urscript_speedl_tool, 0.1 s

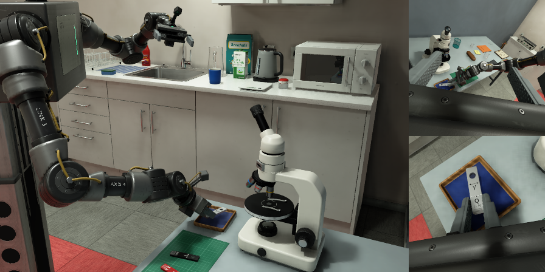R 13 654 1099, 54 71 46, 65 0 -76, 19. L -103 142 1426, 25 17 -95, -94 -18 -28, 110. Camera 1451, 0 33 94, 100 0 0

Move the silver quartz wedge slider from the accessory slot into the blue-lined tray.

speedl(in_tool([-0.032, 0.000, 0.031, 0.00, 0.00, 0.00]), a=5) # right
rq_move(255) # right
speedl(in_tool([0.000, 0.000, 0.000, 0.00, 0.00, 0.00]), a=5) # left
rq_move(0) # left
